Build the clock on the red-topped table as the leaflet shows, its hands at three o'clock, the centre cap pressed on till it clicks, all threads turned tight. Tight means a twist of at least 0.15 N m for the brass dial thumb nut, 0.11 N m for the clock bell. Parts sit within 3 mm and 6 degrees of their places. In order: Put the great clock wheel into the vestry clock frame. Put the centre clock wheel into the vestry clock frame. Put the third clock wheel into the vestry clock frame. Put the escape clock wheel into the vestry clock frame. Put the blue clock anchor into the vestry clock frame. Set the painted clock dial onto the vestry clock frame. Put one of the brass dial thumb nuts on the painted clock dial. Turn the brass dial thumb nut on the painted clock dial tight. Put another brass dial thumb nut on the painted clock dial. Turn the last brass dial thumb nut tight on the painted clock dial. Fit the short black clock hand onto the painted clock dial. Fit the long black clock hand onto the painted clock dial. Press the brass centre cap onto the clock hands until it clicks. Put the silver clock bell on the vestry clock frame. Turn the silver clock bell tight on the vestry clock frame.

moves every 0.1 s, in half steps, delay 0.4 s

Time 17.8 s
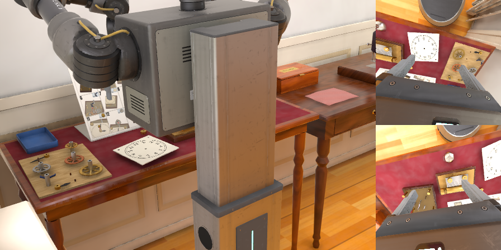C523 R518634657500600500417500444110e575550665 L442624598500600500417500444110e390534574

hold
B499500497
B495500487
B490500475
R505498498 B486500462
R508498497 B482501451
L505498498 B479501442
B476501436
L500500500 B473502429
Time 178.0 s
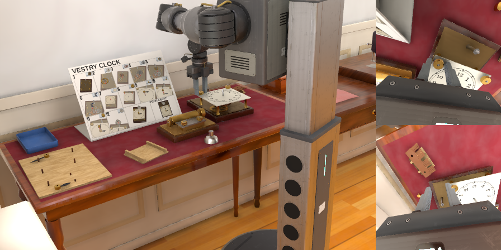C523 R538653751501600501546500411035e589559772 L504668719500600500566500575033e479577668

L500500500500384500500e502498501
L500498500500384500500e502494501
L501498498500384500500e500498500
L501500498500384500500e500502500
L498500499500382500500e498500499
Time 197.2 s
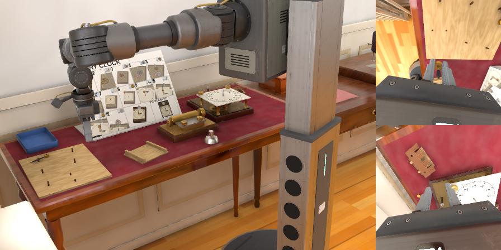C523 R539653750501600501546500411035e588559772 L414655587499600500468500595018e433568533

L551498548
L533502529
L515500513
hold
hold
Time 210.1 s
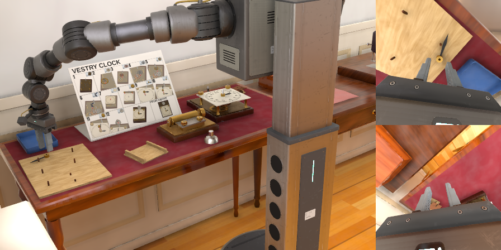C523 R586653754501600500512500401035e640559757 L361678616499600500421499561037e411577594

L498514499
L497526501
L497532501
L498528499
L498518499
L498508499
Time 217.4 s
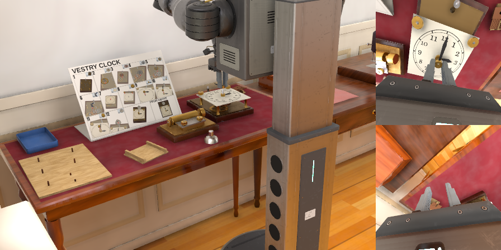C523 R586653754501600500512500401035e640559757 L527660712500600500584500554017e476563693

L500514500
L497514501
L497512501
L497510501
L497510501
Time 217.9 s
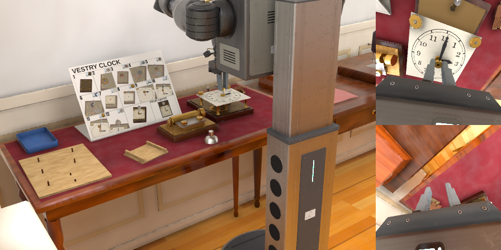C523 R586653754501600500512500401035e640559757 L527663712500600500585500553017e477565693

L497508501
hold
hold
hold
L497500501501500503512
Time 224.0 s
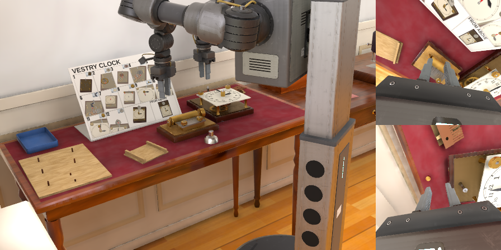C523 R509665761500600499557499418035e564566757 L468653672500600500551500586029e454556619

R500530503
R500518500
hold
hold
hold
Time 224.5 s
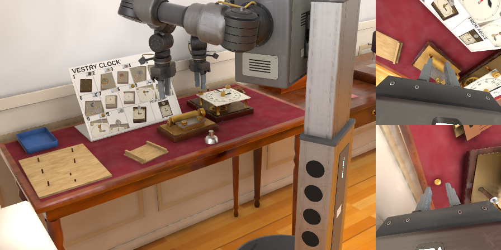C523 R504679767500600500556500417035e555578752 L468653672500600500551500586029e454556619

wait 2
R501506501
R503514503
R503528503
R501534501501500499500
R503530500
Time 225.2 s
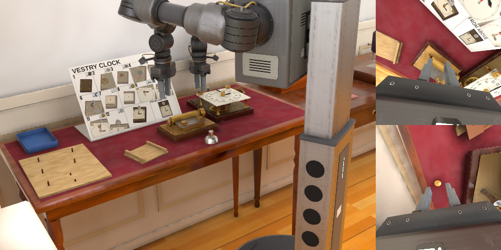C523 R504680767500600500556500417035e555578752 L468653672500600500551500586029e454556619

R501520501
R500510500
hold
hold
R500500500500500500465
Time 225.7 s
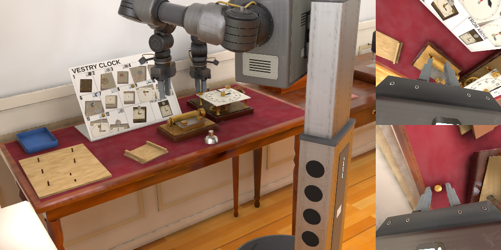C523 R504686768500600500557500418035e553583750 L468653672500600500551500586029e454556619

R500500500
hold
hold
hold
hold
hold
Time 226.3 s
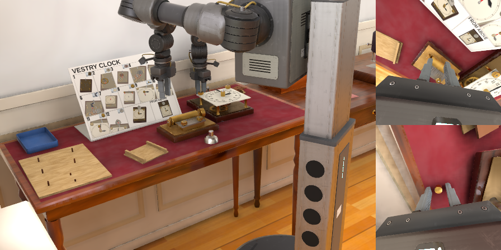C523 R504688768500600500556500417024e553584750 L468653672500600500551500586029e454556619

hold
R500488500
R501474499
R503458492
R509450484
R516442470e530450522
R521438455
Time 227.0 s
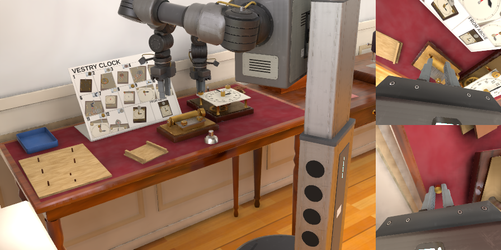C523 R504685768500600500557500417017e554582751 L468653672500600500551500586029e454556619

R528436438
R530436428
R532442421
R531454417
R531466411
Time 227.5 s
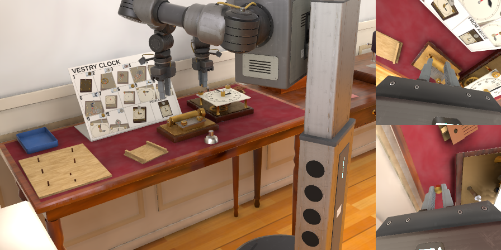C523 R509671759500600501556501417017e562571756 L468653672500600500551500586029e454556619

R532474410e499478499
R534480403e489484494
R537486397
R537492400
R532494410
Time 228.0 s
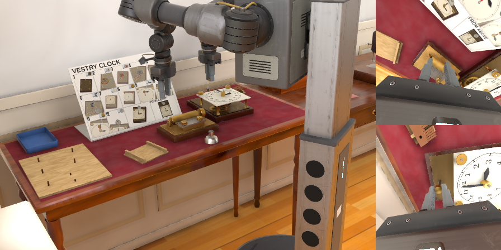C523 R517659737500600501556501417017e567564758 L468653672500600500551500586029e454556619

R527498431
R518502454
R509510476
R503518492
R501514499
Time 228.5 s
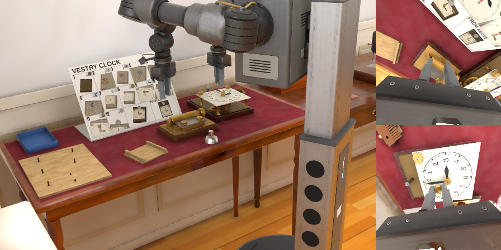C523 R525657714500600501556501417017e561563756 L468653672500600500551500586029e454556619

hold
hold
hold
hold
hold
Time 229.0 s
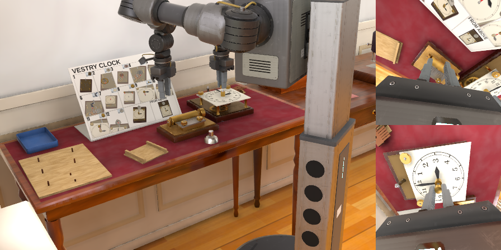C523 R526660711500600500556500417017e559566755 L468653672500600500551500586029e454556619

R501502501
R504506502
R506508500
R504510502
R503510500
R500510500
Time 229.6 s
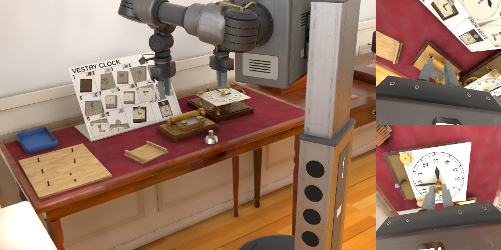C523 R527660712500600500557500417017e559566755 L468653672500600500551500586029e454556619

R500510500
R500510500
R500510500
R500510500
hold
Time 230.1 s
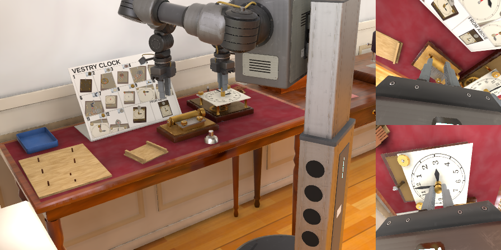C523 R527663712501600500557500417017e560568755 L468653672500600500551500586029e454556619

hold
hold
R500504500
R500502500
R500500500
R500498500
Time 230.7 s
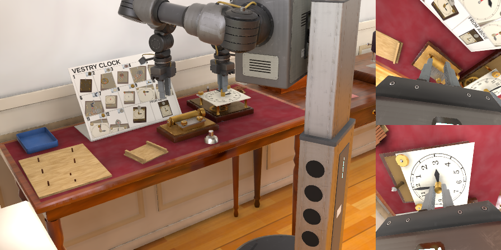C523 R527664712500600501556500417017e560569755 L468653672500600500551500586029e454556619

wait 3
R500498500500500500511 L496500493
R500496500 L491500481
R500484500e499480499 L482500465
R500474497500498500515 L473500452
R498470486500492500500 L472500444
R495474470500484500500 L472500444
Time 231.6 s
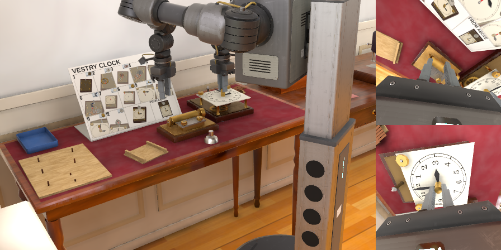C523 R527664712500600500556500417017e560569755 L467653671500600500551500586029e453556618

R485478441500470500500e444468467 L478498458
R480486417500456500500e416466441 L486500475
R475492399500444497500e401480425 L494500487
R474496389500438497500e401494419
R471496386500438500500e406500412
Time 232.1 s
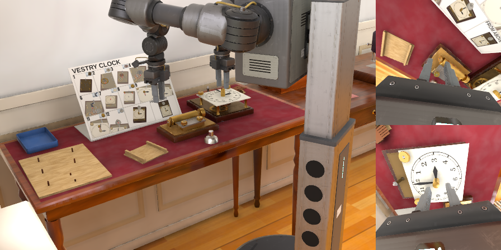C523 R526658708500600500563500422036e554562752 L461653659500600500551500586029e446555606

R474502387499438501500e415506407
R474506387497438500500e422508400
R474508387499438499500
R474514389500440500500
R473520391499440501500 L500500500
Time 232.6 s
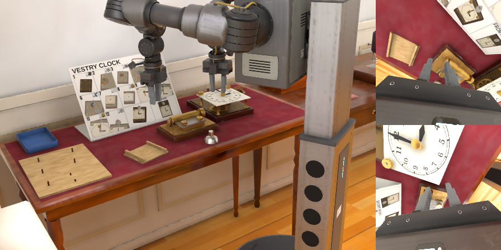C523 R520656681500600501593500463036e530560730 L460653657500600500551500586029e445555604

R475528396499444501500
R479536409499450501500
R484546431499462501500
R489552454500476500500
R494548478500488500500e496548477
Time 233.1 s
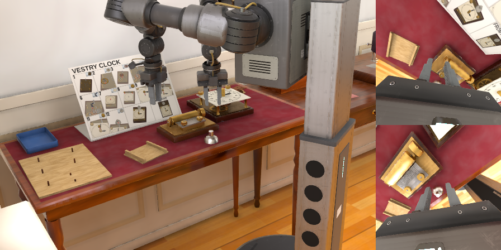C523 R513660652501600500599499517036e514565704 L460653657500600500551500586029e445555605

R498536491e500538494
R500520500e501518501
hold
hold
hold
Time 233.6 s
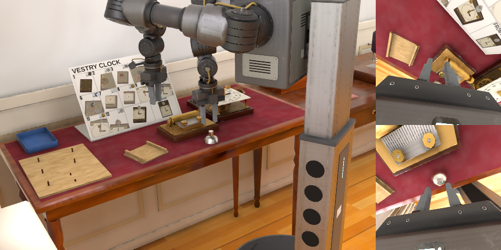C523 R510671639501600500591499541036e511575693 L460653657500600500551500586029e445555605

hold
R504506502
R506516500
R507528502
R506536500
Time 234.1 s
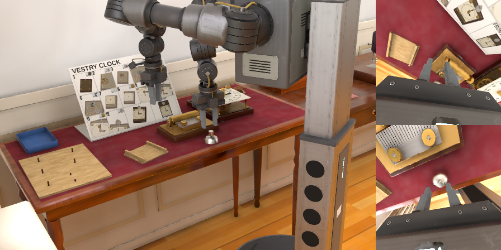C523 R510673639501600500591499541036e511576692 L460653657500600500551500586029e445555605

R504534502
R503524500
R500512500
R500504500
hold
